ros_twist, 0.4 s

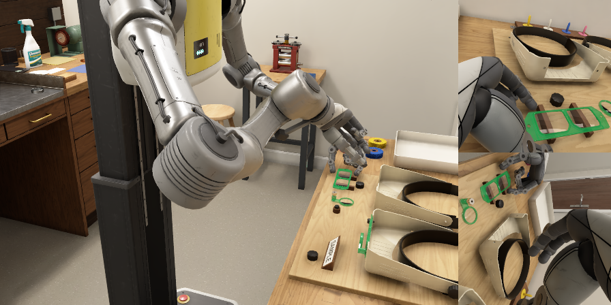R 514 -43 1049, 71 0 -71, -5 100 -5, 57, tips 13 15 134, 26 89 136, 7 88 135, -11 44 71. L 461 207 892, 1 -74 -67, -100 -2 0, 32, tips 13 -17 134, 16 -83 135, 6 -47 80, -11 -43 72. Base. Camera 571 -1009 1466, -33 85 -40, 93 36 0

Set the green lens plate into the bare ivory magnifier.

right_twist: {linear: {x: 0.000, y: 0.000, z: 0.000}, angular: {x: 0.00, y: 0.00, z: 0.00}}
right_gripper: {position: 0.038}
right_thumb: {thumb_x: 0.000, thumb_y: 0.011, thumb_z: 0.000}
right_index: {index_x: 0.000, index_y: -0.018, index_z: 0.000}
right_middle: {middle_x: 0.000, middle_y: -0.018, middle_z: 0.000}
right_ring: {ring_x: 0.000, ring_y: 0.000, ring_z: 0.000}
left_twist: {linear: {x: 0.000, y: 0.000, z: 0.000}, angular: {x: 0.00, y: 0.00, z: 0.00}}
left_gripper: {position: 0.024}
left_thumb: {thumb_x: 0.002, thumb_y: -0.010, thumb_z: 0.000}
left_index: {index_x: 0.001, index_y: 0.013, index_z: 0.000}
left_middle: {middle_x: 0.000, middle_y: 0.000, middle_z: 0.000}
left_ring: {ring_x: 0.000, ring_y: 0.000, ring_z: 0.000}
cmd_vel: {linear: {x: 0.000, y: 0.000}, angular: {z: 0.000}}
